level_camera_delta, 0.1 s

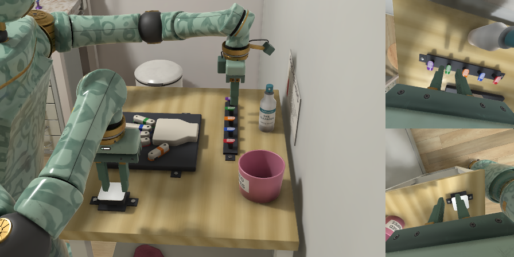R -162 624 717, 1 100 1, -100 1 8, 27. L 99 659 1103, 0 100 1, -7 1 -100, 28. Base. Camera 725, -1 57 82, 100 2 0

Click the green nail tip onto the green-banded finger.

R500500500 L501500500500500499500 B500500500
